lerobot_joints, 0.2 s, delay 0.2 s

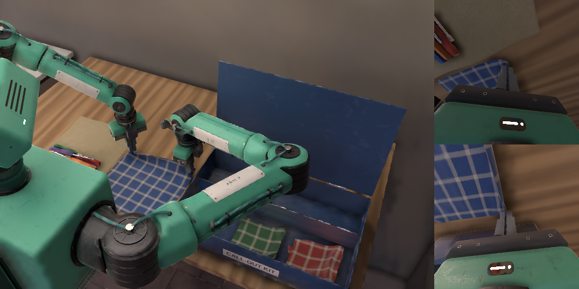R joints 87 31 -100 103 -96 79 -18, 554 -101 44, 0 0 -100, 100 1 0, 2. L joints 106 27 -126 104 98 -59 126, 554 122 43, 0 0 -100, 82 -57 0, 3. Torso joints 590. Base. Camera -251 -576 1041, 65 31 -69, 43 -90 1
{"right_j1.pos": 86.7, "right_j2.pos": 31.4, "right_j3.pos": -99.8, "right_j4.pos": 103.2, "right_j5.pos": -95.7, "right_j6.pos": 79.3, "right_j7.pos": -17.8, "right_grip.pos": 2, "left_j1.pos": 106.4, "left_j2.pos": 27.0, "left_j3.pos": -125.9, "left_j4.pos": 104.3, "left_j5.pos": 98.4, "left_j6.pos": -59.3, "left_j7.pos": 126.0, "left_grip.pos": 3, "t1.pos": 590.5, "forward.pos": 0.0, "left.pos": 0.0, "turn_left.pos": 0.0}

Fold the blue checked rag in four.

{"right_j1.pos": 85.3, "right_j2.pos": 30.1, "right_j3.pos": -100.1, "right_j4.pos": 98.6, "right_j5.pos": -96.5, "right_j6.pos": 78.0, "right_j7.pos": -20.7, "right_grip.pos": 0, "left_j1.pos": 103.7, "left_j2.pos": 25.8, "left_j3.pos": -125.8, "left_j4.pos": 99.7, "left_j5.pos": 98.1, "left_j6.pos": -58.8, "left_j7.pos": 123.3, "left_grip.pos": 5, "t1.pos": 590.5, "forward.pos": 0.0, "left.pos": -0.1, "turn_left.pos": 0.0}
